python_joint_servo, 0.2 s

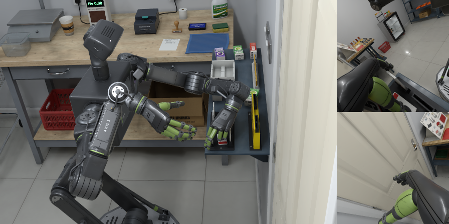R joints 93 73 -35 127 70 -99 135, 431 -316 361, 77 51 -37, 46 -86 -23, 96, tips 15 -12 123, 21 106 124, 4 106 125, -13 107 122, -28 104 102. L joints 67 12 -51 68 102 -94 -57, 463 -25 30, -19 -14 -97, 37 91 -20, 96, tips 15 14 122, 23 -104 125, 6 -106 125, -10 -40 66, -22 -39 59. Torso joints 410. Base. Camera 707 -1403 1188, -24 78 -58, 97 22 -10
right.servo_j([1.618, 1.267, -0.614, 2.210, 1.228, -1.731, 2.355])
right.gripper.move(0.096)
right.move_thumb(0.015, -0.012, 0.123)
right.move_index(0.021, 0.106, 0.124)
right.move_middle(0.004, 0.106, 0.125)
right.move_ring(-0.013, 0.107, 0.122)
right.move_little(-0.028, 0.104, 0.102)
left.servo_j([1.175, 0.205, -0.896, 1.194, 1.789, -1.636, -1.003])
left.gripper.move(0.096)
left.move_thumb(0.015, 0.014, 0.122)
left.move_index(0.023, -0.104, 0.125)
left.move_middle(0.006, -0.106, 0.125)
left.move_ring(-0.010, -0.040, 0.066)
left.move_little(-0.022, -0.039, 0.059)
torso.move(0.410)
base.move(0.000, 0.000, 0.000)

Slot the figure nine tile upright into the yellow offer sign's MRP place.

left.servo_j([1.181, 0.164, -0.901, 1.158, 1.779, -1.621, -1.008])
left.move_thumb(0.014, 0.010, 0.123)
left.move_index(0.023, -0.106, 0.125)
left.move_middle(0.006, -0.107, 0.126)
left.move_ring(-0.010, -0.041, 0.066)
left.move_little(-0.021, -0.039, 0.059)
